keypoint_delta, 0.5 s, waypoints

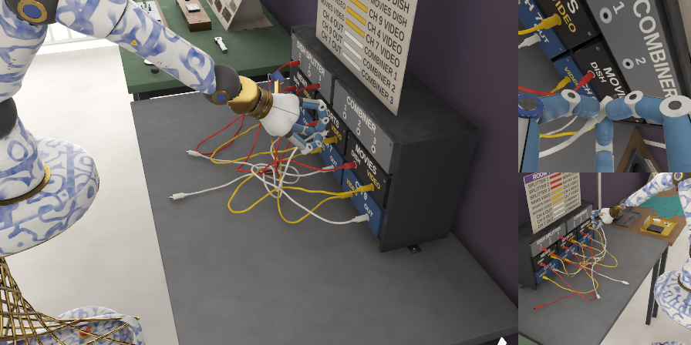R 123 577 893, 79 57 23, 53 -44 -73, 9, tips 0 -14 132, 9 5 131, -12 6 133. Base. Camera 1628, 0 60 80, 100 1 0

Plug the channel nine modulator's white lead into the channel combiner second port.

R551510516501500494492509506t500508495i499499500m509491491 B500500500
